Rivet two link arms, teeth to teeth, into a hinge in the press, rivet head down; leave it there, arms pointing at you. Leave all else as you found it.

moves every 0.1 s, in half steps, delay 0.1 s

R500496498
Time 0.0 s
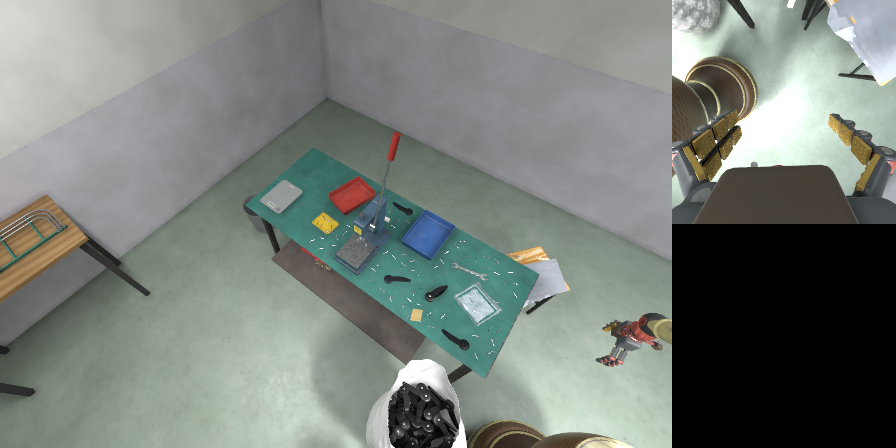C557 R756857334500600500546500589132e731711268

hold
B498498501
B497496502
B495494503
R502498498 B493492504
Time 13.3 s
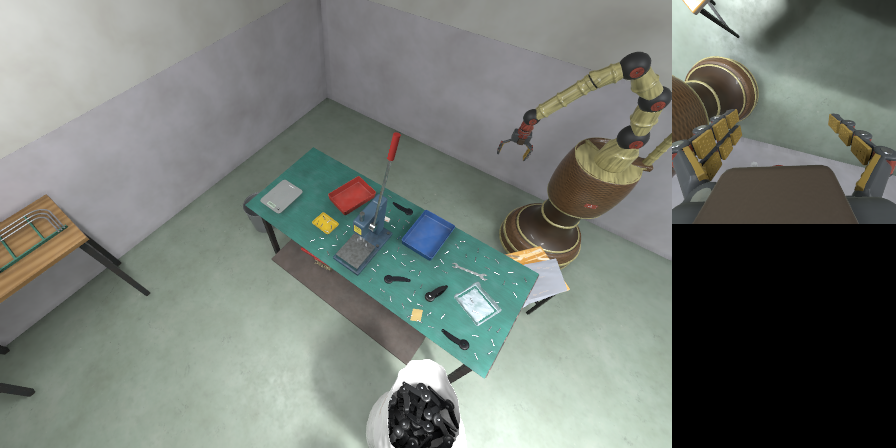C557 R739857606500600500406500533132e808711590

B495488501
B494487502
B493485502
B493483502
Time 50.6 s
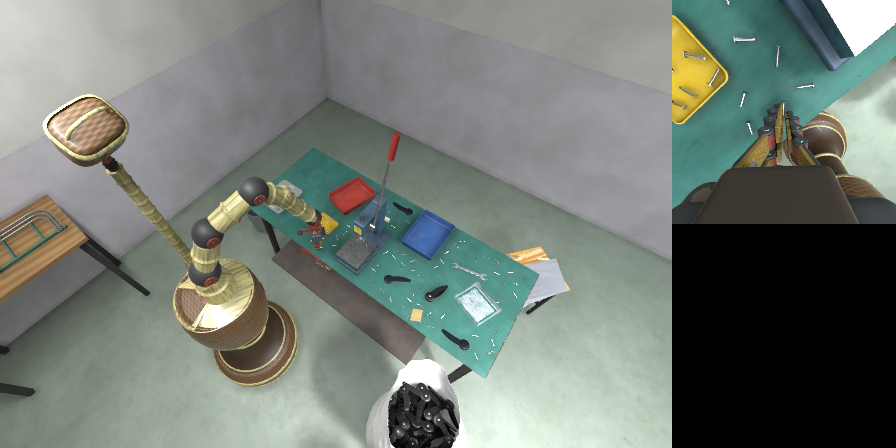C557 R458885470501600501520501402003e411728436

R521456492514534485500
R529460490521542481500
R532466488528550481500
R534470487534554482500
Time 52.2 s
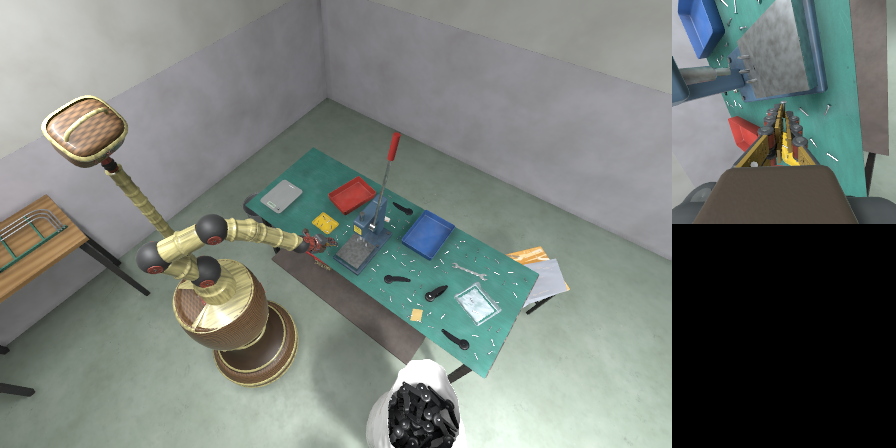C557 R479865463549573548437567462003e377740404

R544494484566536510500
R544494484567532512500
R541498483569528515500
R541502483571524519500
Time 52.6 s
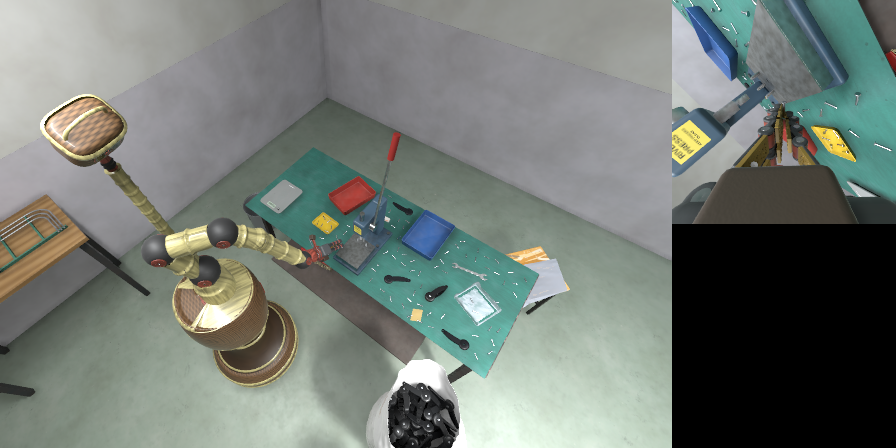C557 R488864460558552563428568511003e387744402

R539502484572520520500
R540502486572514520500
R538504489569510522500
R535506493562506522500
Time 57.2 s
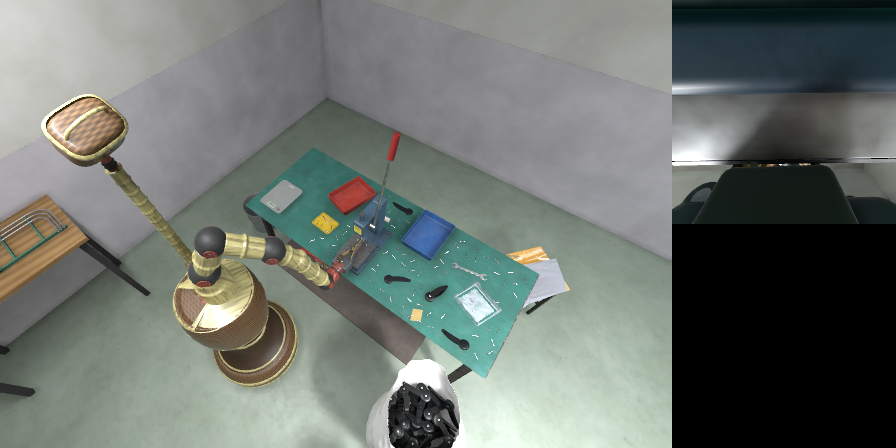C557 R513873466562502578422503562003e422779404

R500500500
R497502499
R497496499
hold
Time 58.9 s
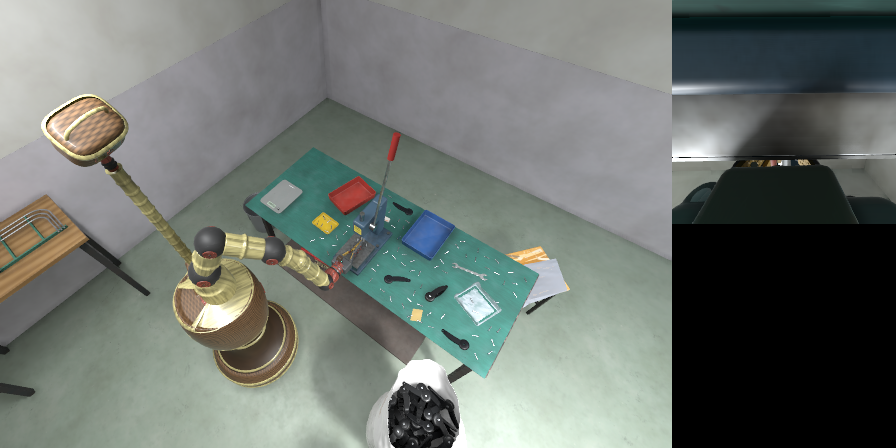C557 R513873466562502578422503562003e422779404

R498496497
R496494498
hold
R497496499
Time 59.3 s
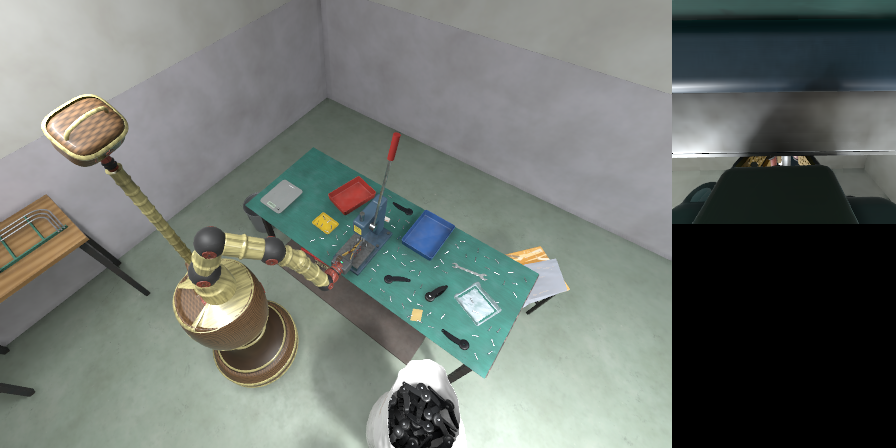C557 R513873465562502578422503562003e421778404

R497498499
hold
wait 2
R498496501
R499494503
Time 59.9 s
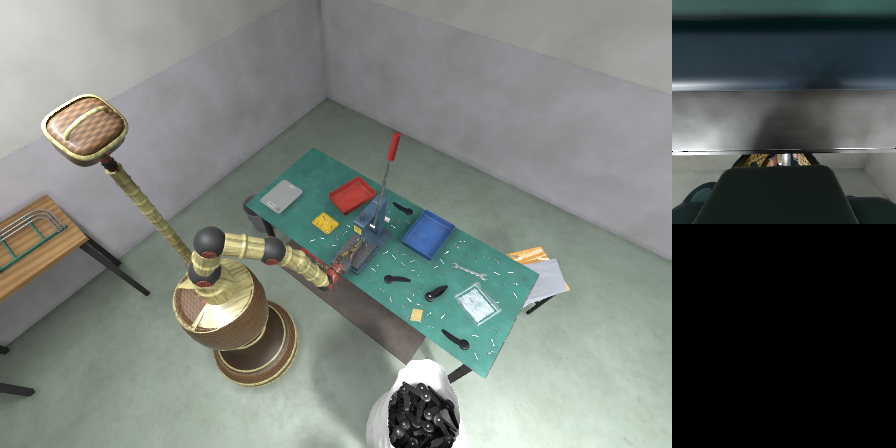C557 R512873465562502578422503562003e421778404

R502494503
R502496503
hold
hold
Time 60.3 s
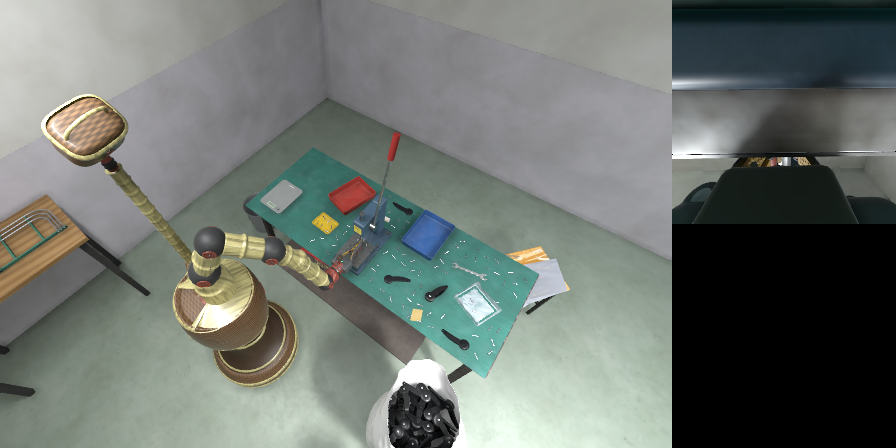C557 R513873466562502579421503562003e422778404

R497494499
hold
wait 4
R497496502
hold
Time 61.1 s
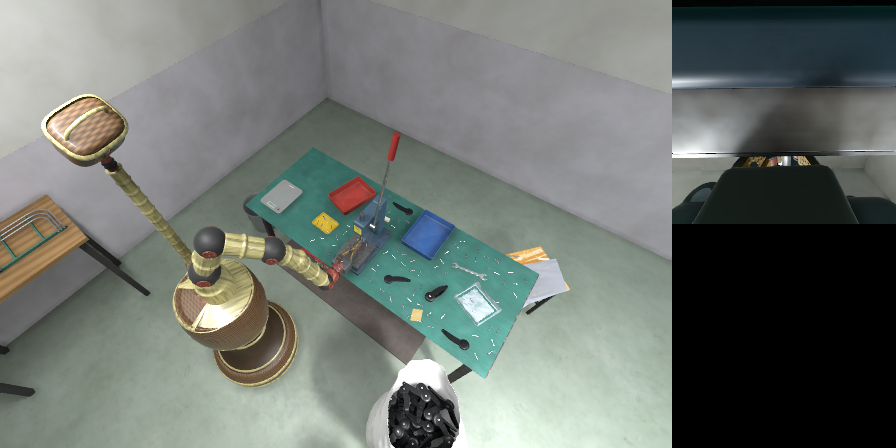C557 R513872466562502578422503562003e421778404

R497494502
R496494500
R496496500
hold
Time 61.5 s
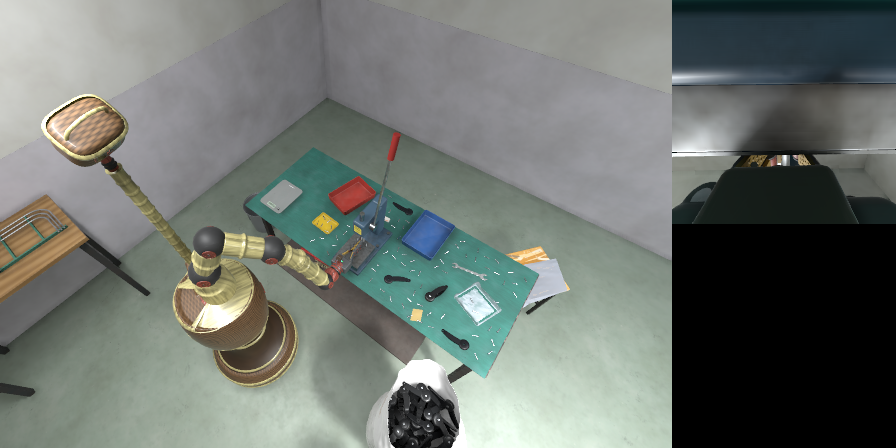C557 R513872466562502578422503562003e421778404

R497496502
hold
hold
hold
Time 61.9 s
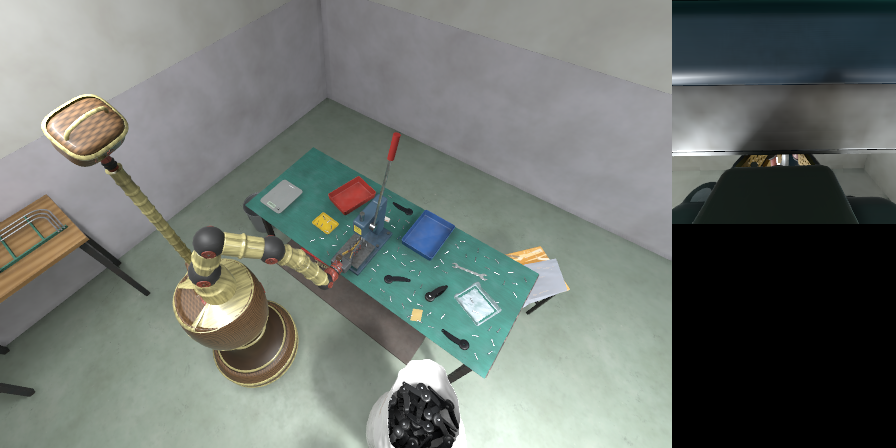C557 R512872466562502578422503562003e421778404

hold
R499494498
R501494497
R502496496
hold
R501496497
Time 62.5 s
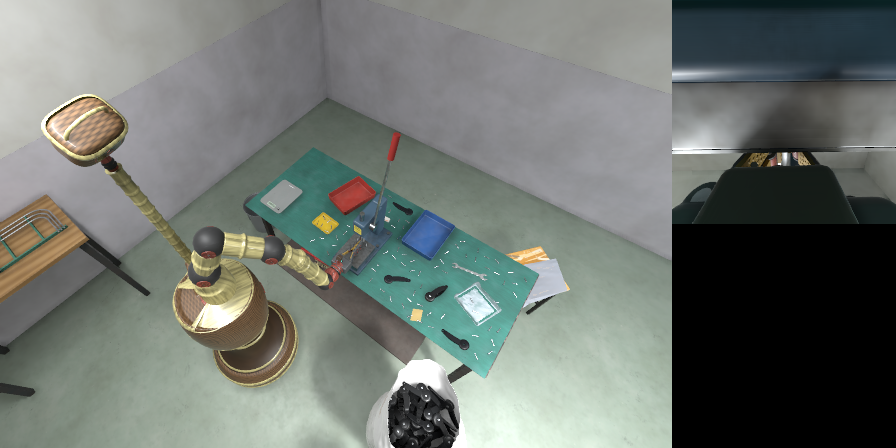C557 R513872466562502578421503562003e421778404

R501494497
R501494497
R501496497
hold
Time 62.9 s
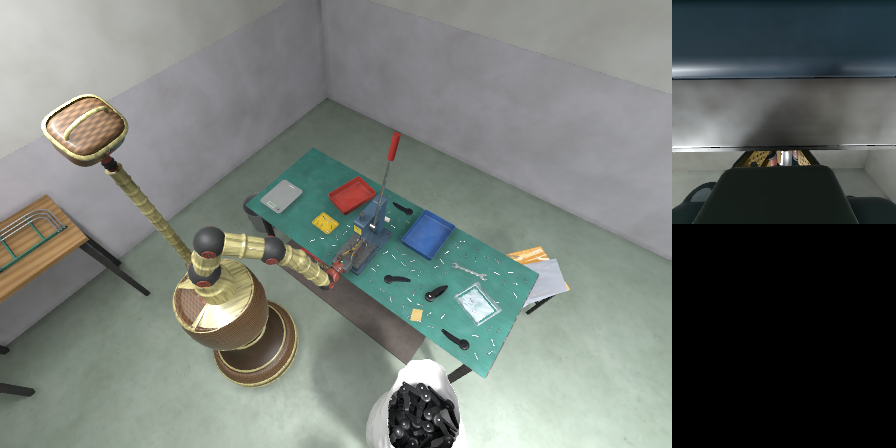C557 R513872465562502578422503562003e421778404

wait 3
R497498502
R498500504
R497500506
R497500506
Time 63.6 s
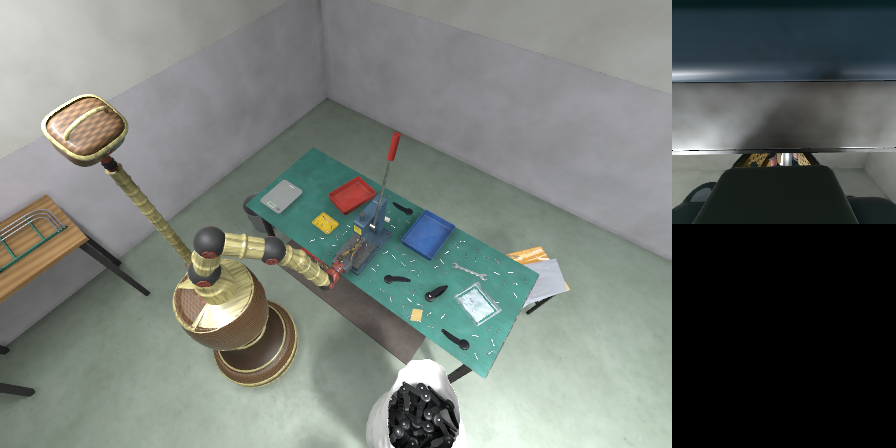C557 R513872465562502578421503562003e422778404

hold
hold
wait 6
R497498499
R497500499
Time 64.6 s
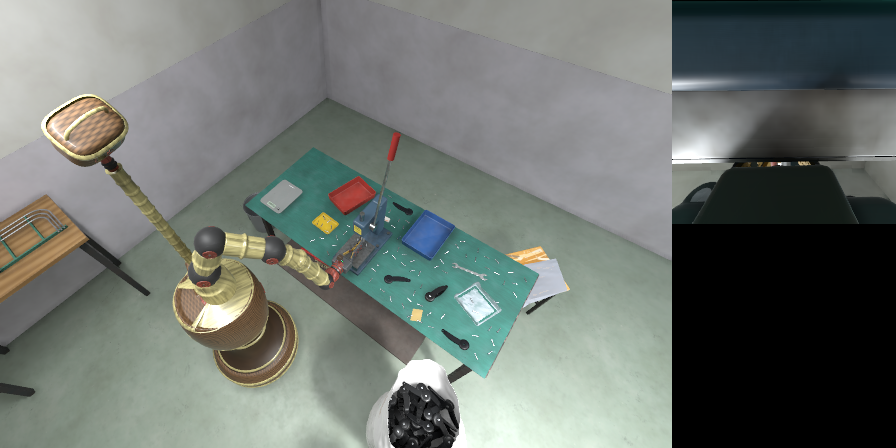C557 R513872466562502578422503562003e422778404

R498502501
hold
R497500499
R497502499
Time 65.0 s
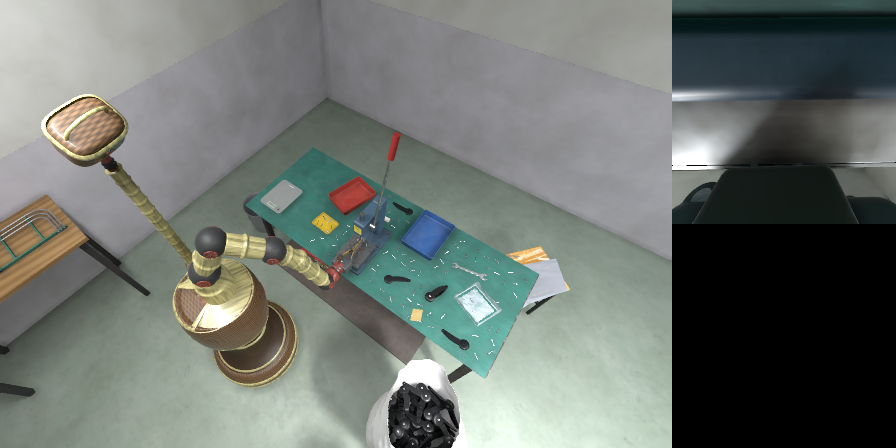C557 R513873466562502578422503562003e422779404

R497496499
hold
hold
hold
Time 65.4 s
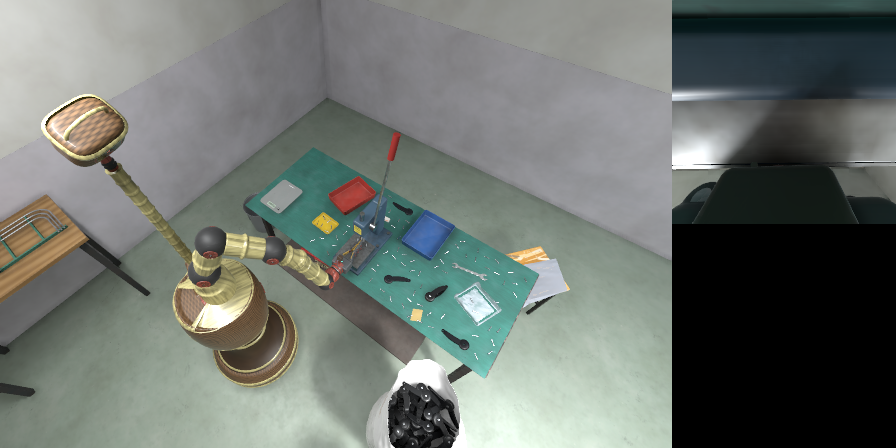C557 R513873466562502578422503562003e422779404

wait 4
R496498498
hold
R498498497
R498496497
R496498498
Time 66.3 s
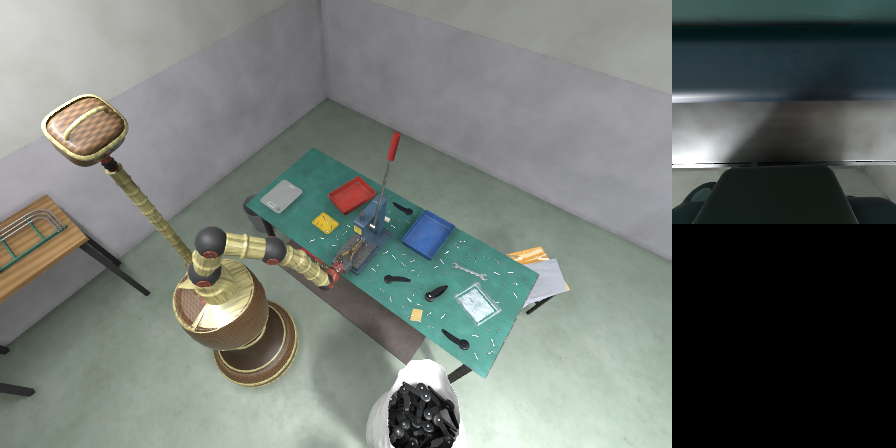C557 R513874466562502578422503562003e422779404

R496498498
R496498498
hold
R495498496
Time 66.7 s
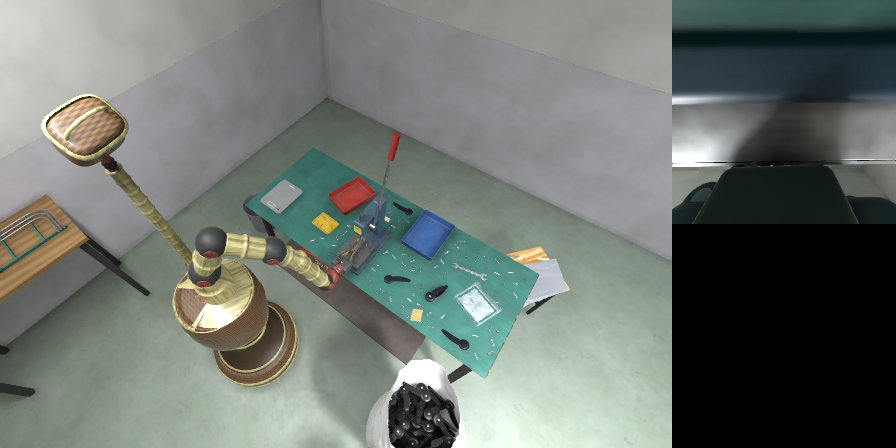C557 R513874465562502578421503562003e422779404

hold
R496500498
hold
hold
R496500498500500500510
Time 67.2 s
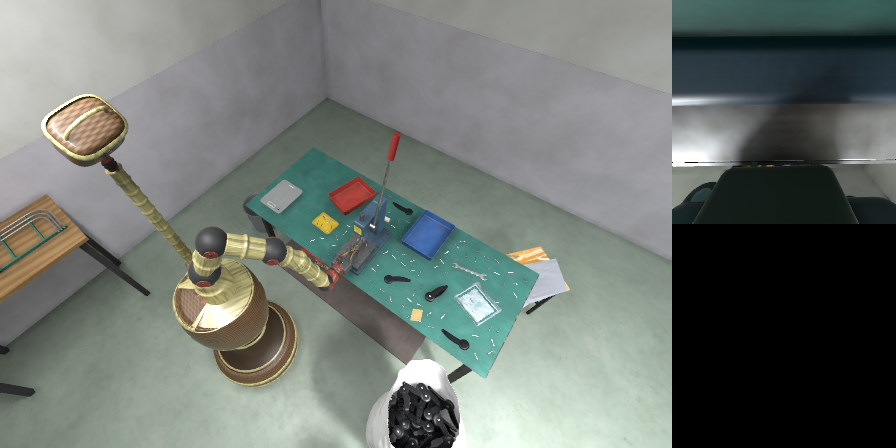C557 R513874465562502579421504562003e422780404

R496500498500500500509
hold
hold
hold
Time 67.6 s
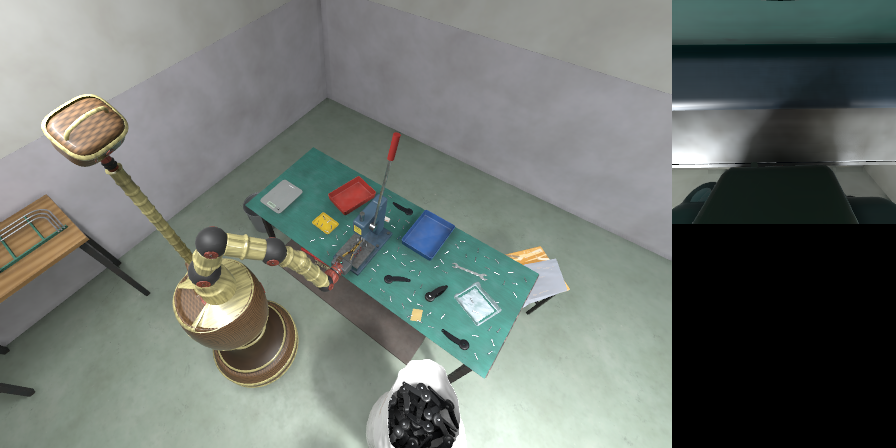C557 R513874465562501579421503562009e422780404

hold
hold
hold
R495494499
R491494493
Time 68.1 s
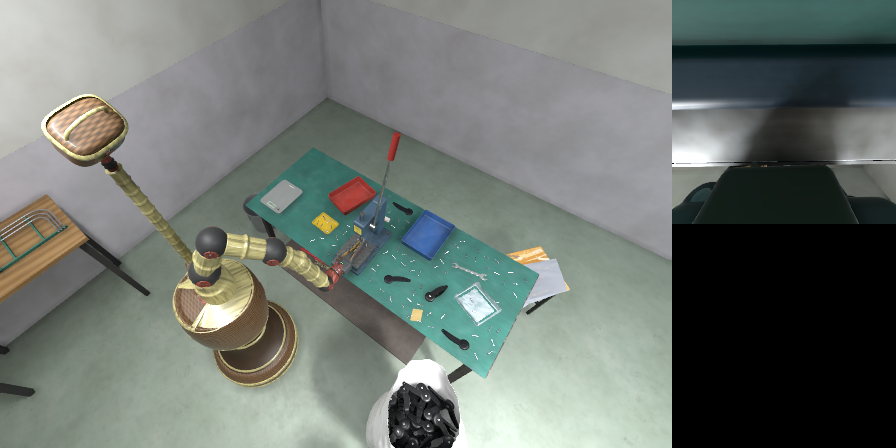C557 R513874465562502579421503562015e422780404

R486492485
R481488479
R473480470497500499500
R469474463493500495500
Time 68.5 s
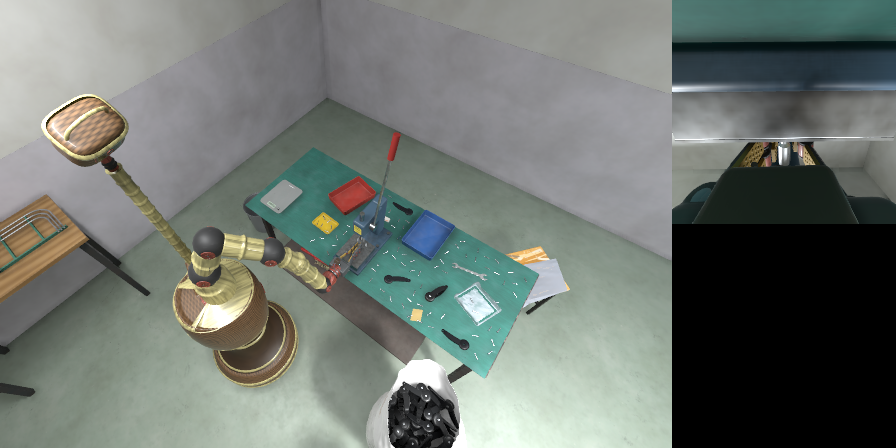C557 R509873461562502578422504562015e421778402

R468472461486500488500
R471474466474500480503
R477476472460500472500
R482478481449500465505
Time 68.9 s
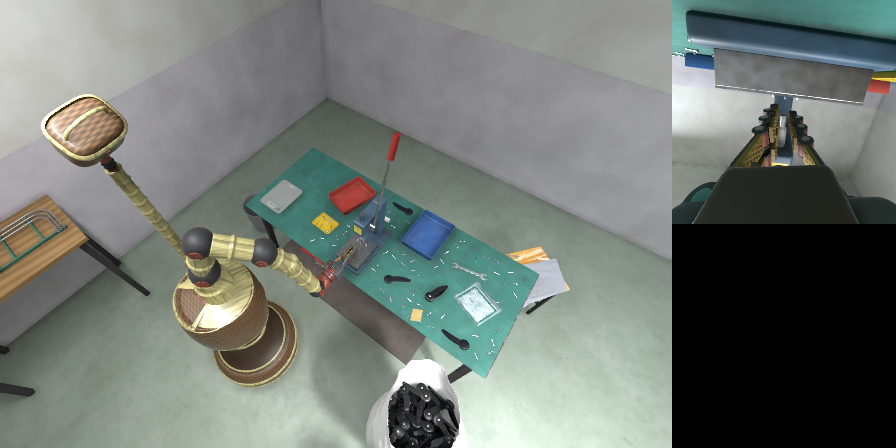C557 R503868453563507577423521561015e416770397

R487484486441498458500
R493488492434494455504
R494490494433492456500
R494488494431490457500
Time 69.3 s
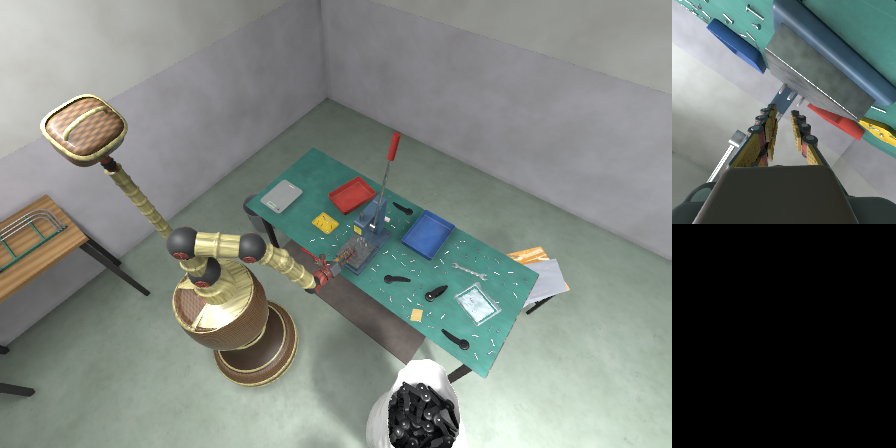C557 R501866451566521572436566539022e407761397

R493490492430486460500
R495488491431482462504
R493490492432480463500
R494490494432478463503
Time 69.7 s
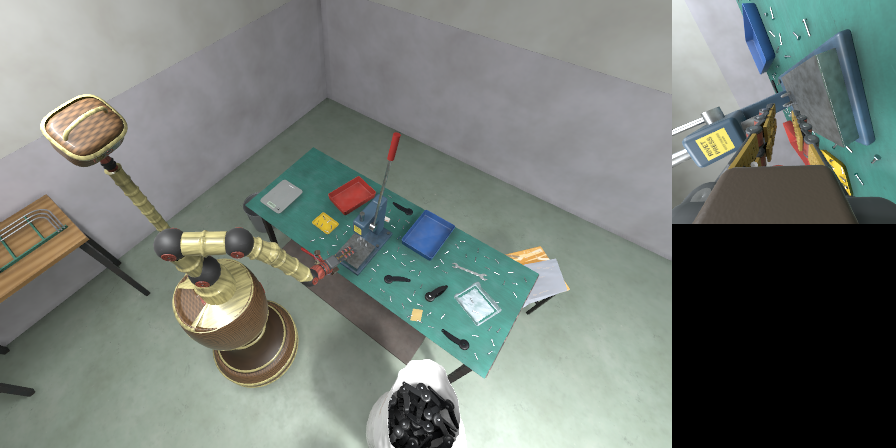C557 R500864449567536565459591492027e398753398

R494490494431474466500
R495488491432472468503
R495488491434468471500
R493490492434466474500
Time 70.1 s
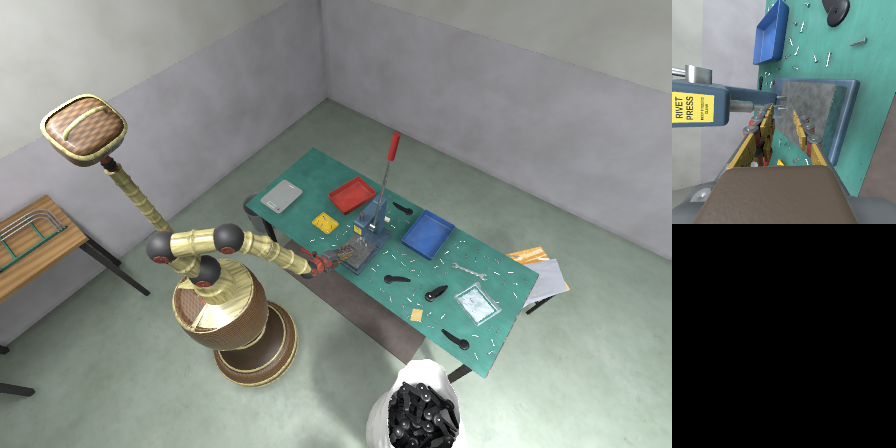C557 R499862448566549557488581443032e390747399

R495490491434464474500
R493490492436462477504
R493488492437458479500
R495488491439456480503
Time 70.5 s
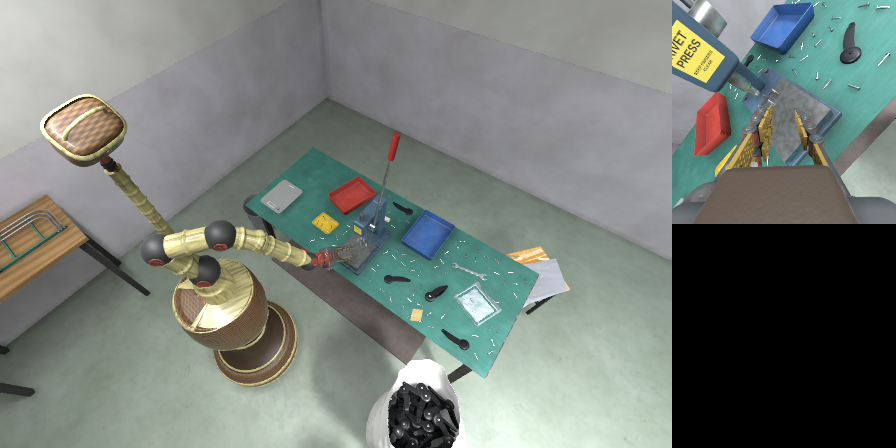C557 R498861446562563547521544413036e385743399

R493490492442454483500
R493490492443452485500
R493492492442450488503
R493492492444448491505
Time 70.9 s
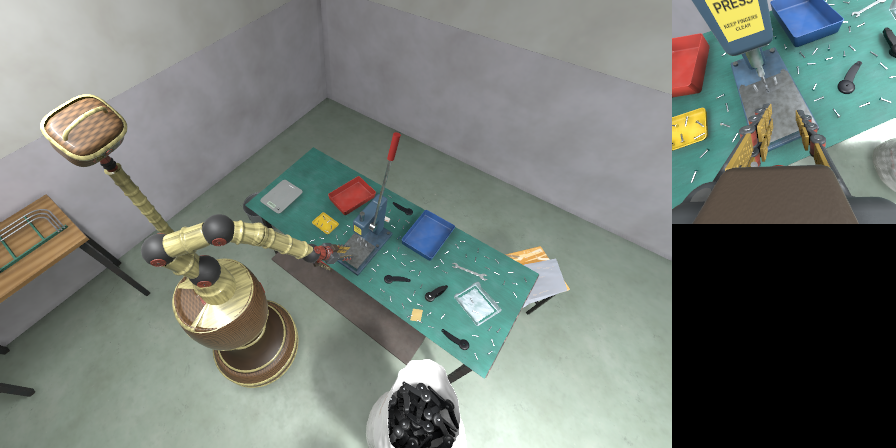C557 R497859444556574538555500417039e385736401

R492494491447444492500
R491498489448442494500
R489500490452442498500
R492502491458446499505
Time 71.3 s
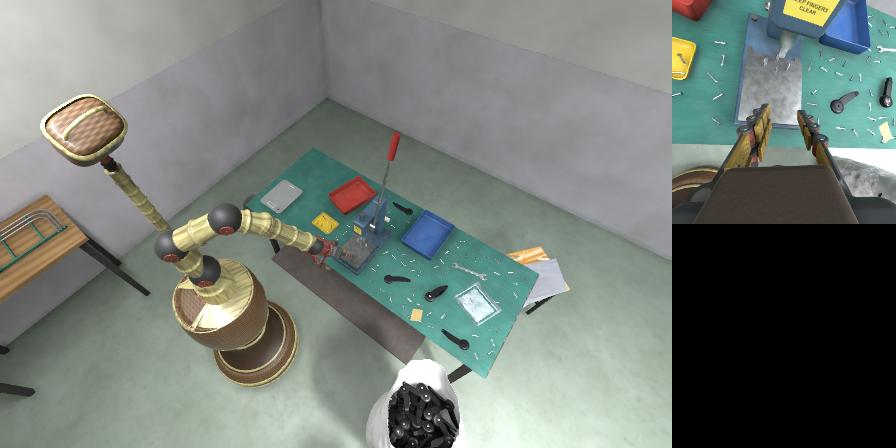C557 R496859442548584527582469453043e393725404

R490504492462448502500
R490504492467450503500
R491502493470452504500
R490504492470450504500
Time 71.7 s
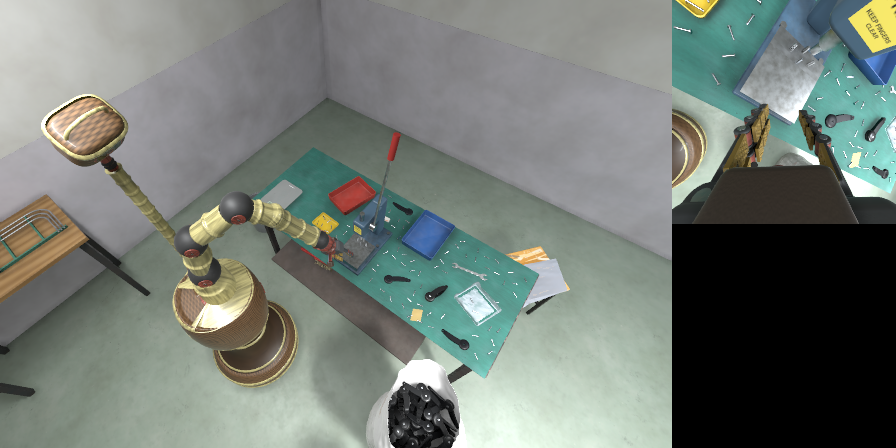C557 R495859441538590520592462497048e405715409

R489502490470446504500
R489502490469440507505
R488502488468432509500
R490502487470428513507
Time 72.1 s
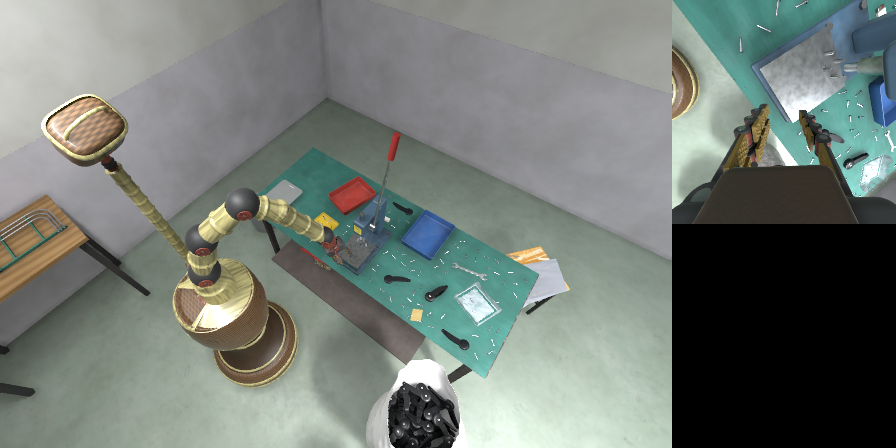C557 R493860439528595513584470544048e410713411

R491502489473426513500
R489502490477426516506
R489502490481426516500
R492500491486432515500
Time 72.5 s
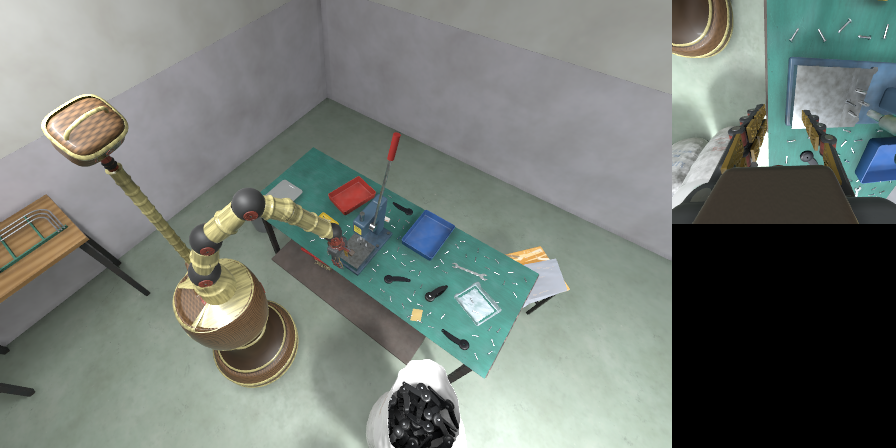C557 R491861437512599505549490586058e414715412

R493500492490442515500
R491500493493454511500
R495498496495470507500
R495498499499482505503
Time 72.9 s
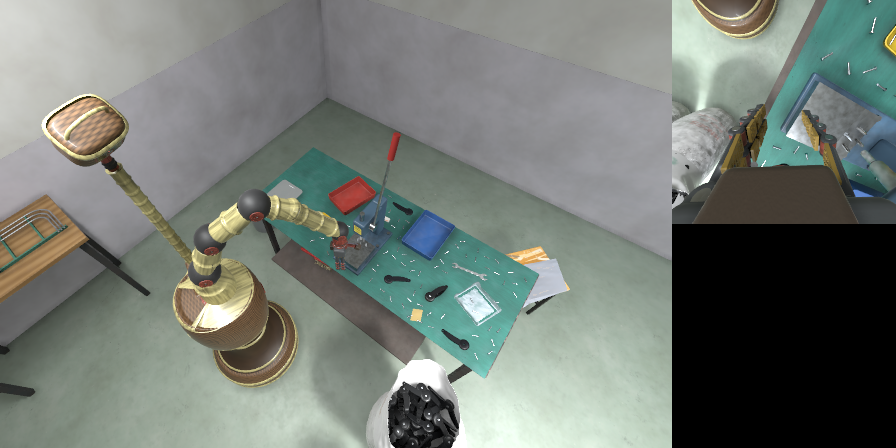C557 R490862435502600501512499599058e418718413

R497496499
hold
hold
R497496499500500500503
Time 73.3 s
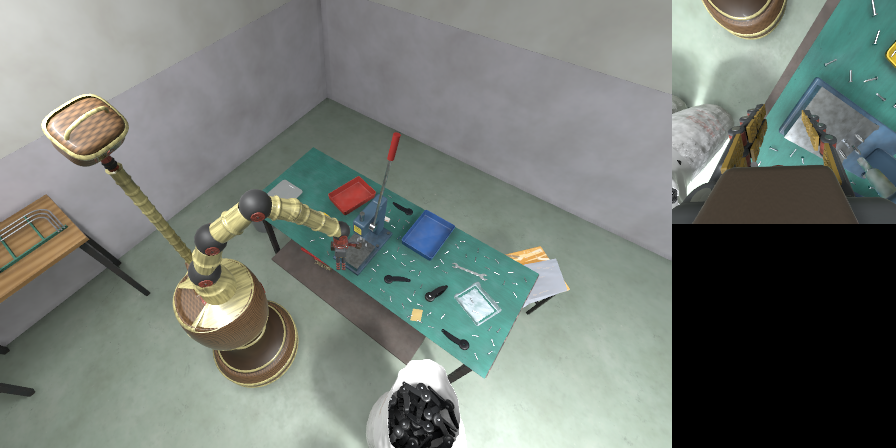C557 R490862435500600500507500600060e419719414

hold
hold
B501498500
B505489500
B511476500
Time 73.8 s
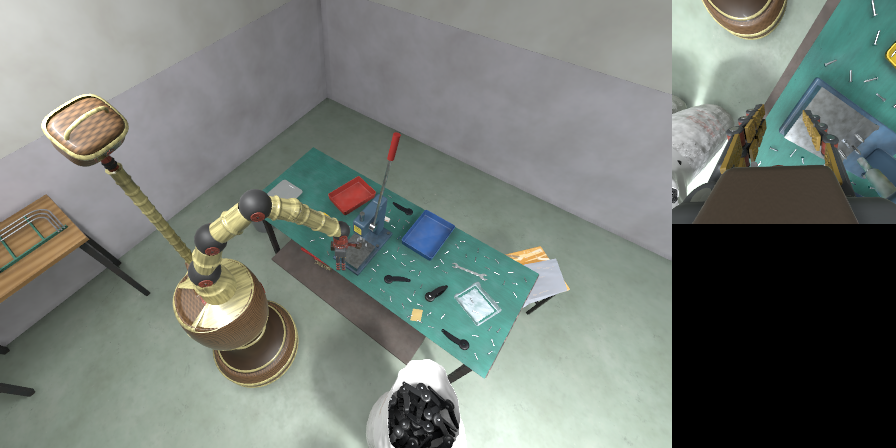C557 R490862435500600500507500600061e419719413

B517463499
B521453499
B523448499
B523448499
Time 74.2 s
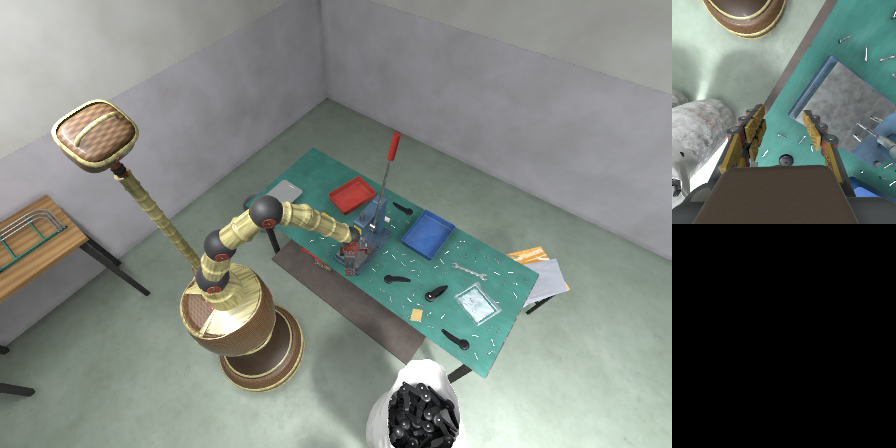C557 R503862426500600500507500600061e432719404

B521453499
B517463499
R495496503 B511476499
hold
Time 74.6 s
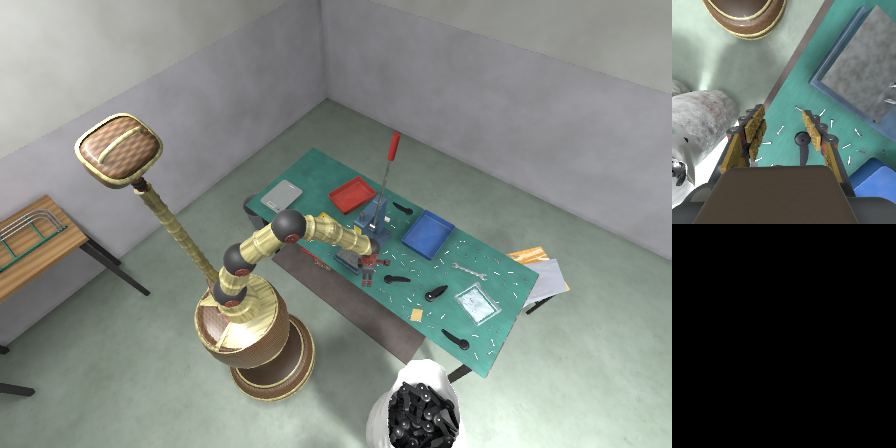C557 R521862413499600501507499600061e449719392

hold
R497496502 B500500500
R510500501
R527504503
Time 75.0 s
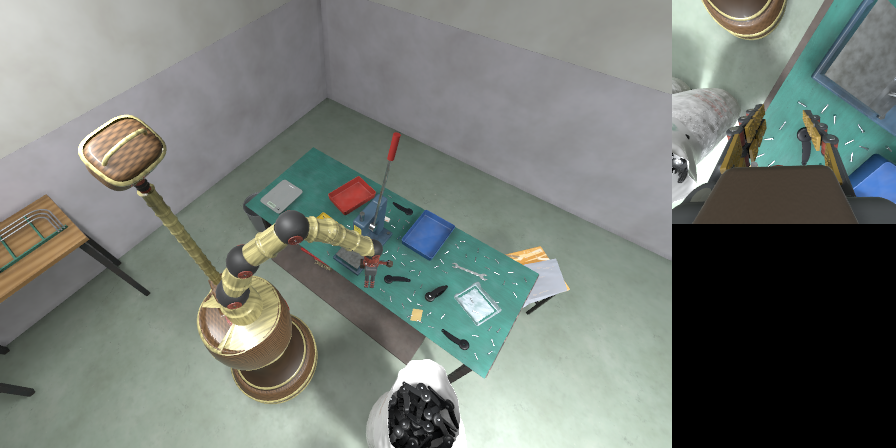C557 R523862412500600500507500600061e452719391

R544506511
R560510518499500498500
R580514525
R595518530
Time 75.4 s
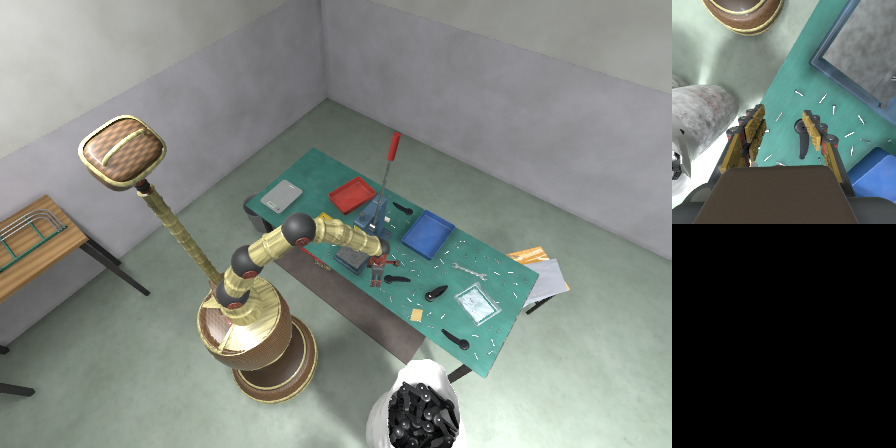C557 R532864414499600500507500600061e458724392

R603522532
R597526531
R584524527501498497500
R566520521
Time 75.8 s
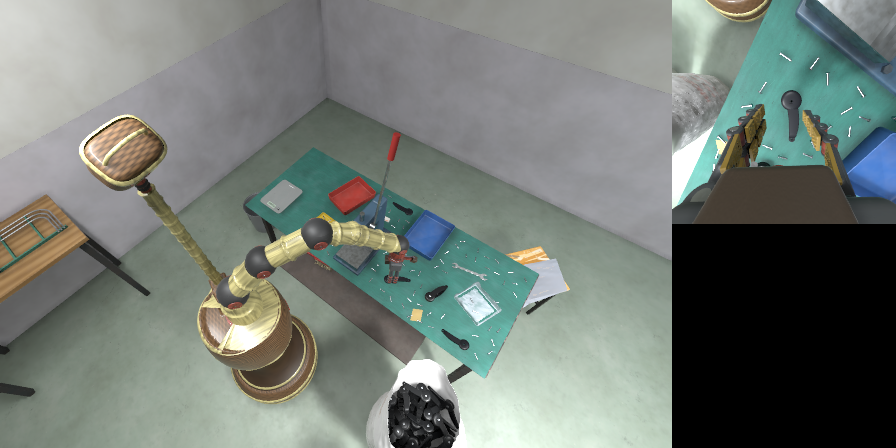C557 R553869421499600499507501600061e471739397

R546512515
R528506509
R512500505
hold
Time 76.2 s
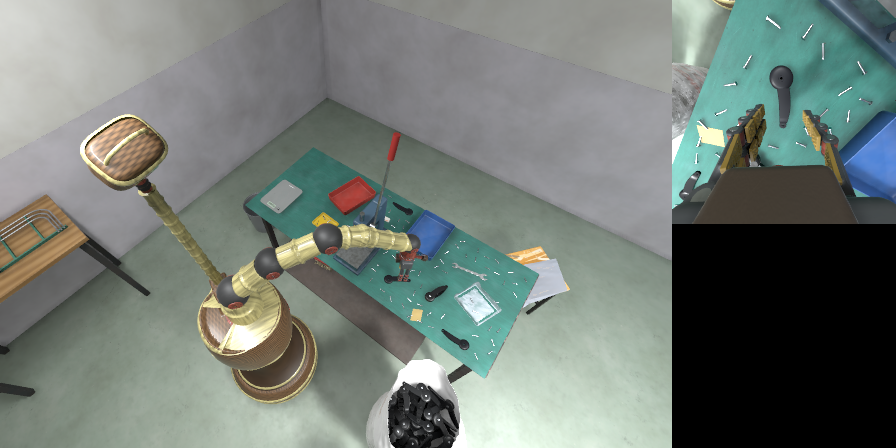C557 R565873425499600500506501600061e478750399

hold
hold
hold
hold
R497504499500500500495
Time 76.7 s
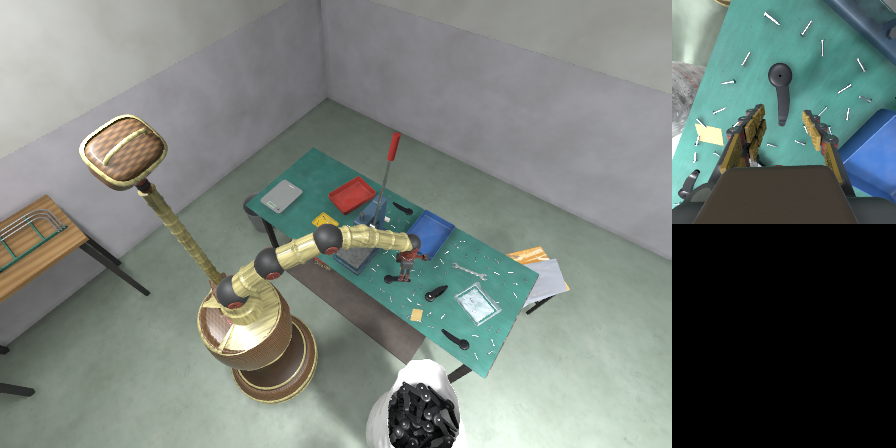C557 R565873425500600500506500600061e478750399

R497514499500500500487
R495528499
R495538499500498500481
R495542499
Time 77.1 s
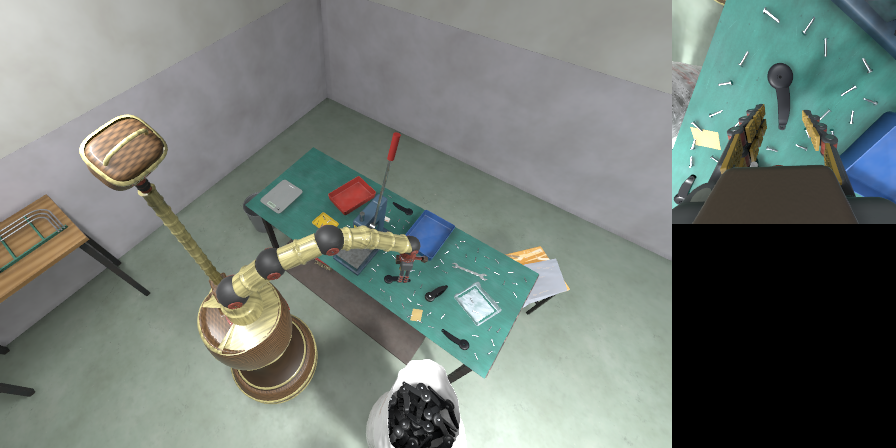C557 R565878425500600500506500600057e479752399

R495540499501500497487
R496532500501500497500
R496524500
R498514501500500500500
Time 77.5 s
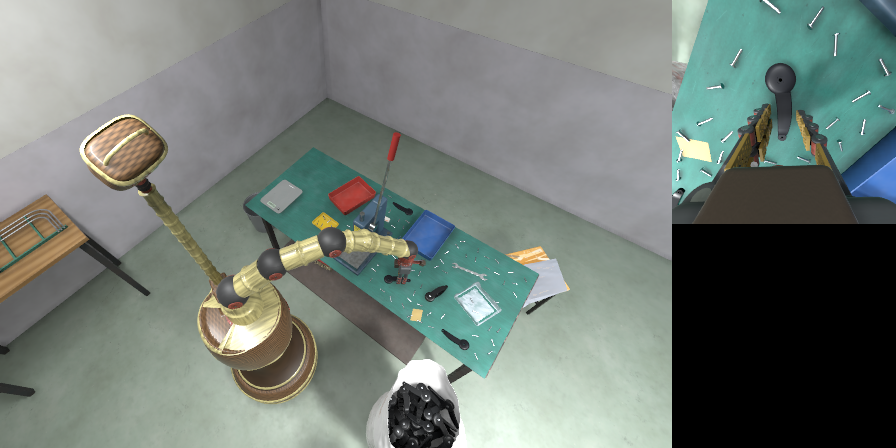C557 R564887424500600500505500600041e480757400

R497508499
R497502499
hold
hold
